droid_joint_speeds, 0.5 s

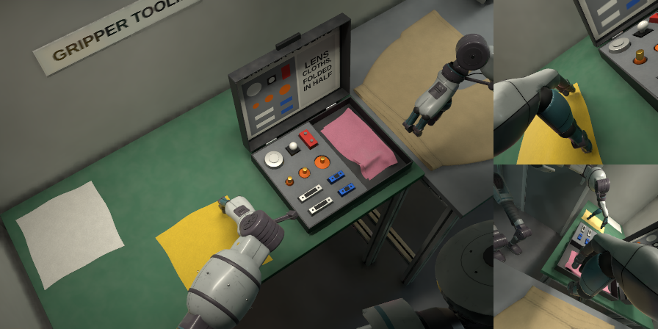R joints 126 52 -76 98 124 -85 -58, 684 -174 137, 0 0 -100, -31 95 0, 34, tips 22 30 153, 30 85 154, 6 85 155. L joints 121 90 -83 138 55 -78 72, 577 409 35, 3 1 -100, -93 -35 -4, 119, tips 22 14 152, 30 -129 154, 5 -130 155. Torso joints 284. Base. Camera -41 510 1490, 48 -10 -87, -27 -96 -4

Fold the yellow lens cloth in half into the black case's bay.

[0.07, -0.09, -0.04, 0.14, 0.00, 0.12, 0.20, 0.55, 0.000, -0.023, 0.000, 0.000, 0.024, 0.000, 0.000, 0.021, 0.000, 0.01, 0.09, 0.01, -0.09, 0.15, 0.25, -0.41, 0.17, 0.000, -0.031, 0.003, 0.000, 0.025, 0.003, 0.000, 0.021, 0.000, 0.001, 0.000, 0.000, 0.000]
